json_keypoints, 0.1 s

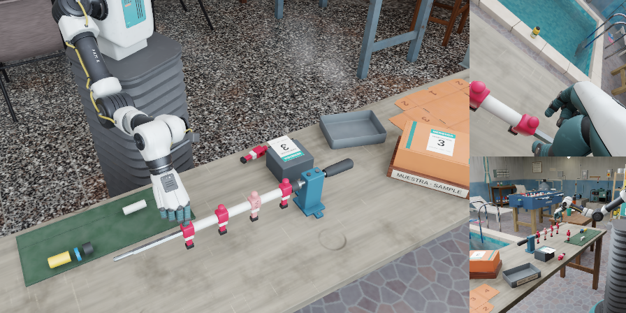R 623 -375 175, -6 3 -100, 92 -38 -7, 24, tips 15 20 124, 15 74 125, 6 44 74, -10 40 66, -22 39 59. Base. Camera 1233 -856 1060, -49 56 -67, 77 64 -2
{"arm": {"points": [630.5, -378.6, 294.6, 602.6, -367.0, 176.4, 643.4, -383.7, 173.3], "thumb": [15.1, 19.7, 124.1], "index": [15.4, 74.0, 125.0], "middle": [6.3, 43.8, 74.1], "ring": [-9.9, 39.8, 65.7], "little": [-21.6, 39.2, 59.1]}, "base": [0.0, 0.0, 0.000]}

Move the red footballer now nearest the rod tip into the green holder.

{"arm": {"points": [638.5, -375.4, 265.4, 613.2, -364.8, 147.0, 649.4, -379.7, 144.4], "thumb": [15.0, 23.2, 124.1], "index": [15.4, 71.4, 125.0], "middle": [6.3, 44.0, 73.7], "ring": [-9.9, 39.7, 65.7], "little": [-20.8, 39.3, 58.5]}}
